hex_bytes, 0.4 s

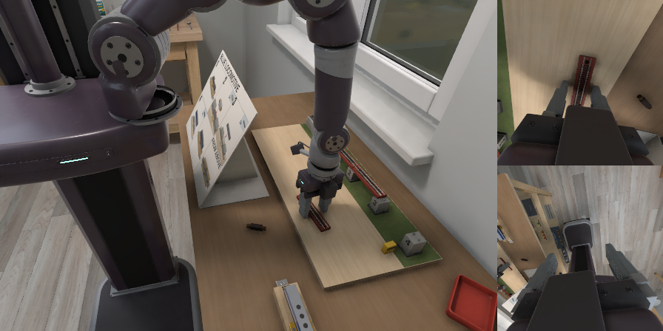R -369 191 149, 0 100 0, -97 0 -24, 94. L 165 548 496, 0 100 0, -93 -1 -36, 46. Base. Camera 576, 0 64 77, 100 -1 0

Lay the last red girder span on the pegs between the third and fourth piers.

8008008008008008000008018007FC800800800D79800800800
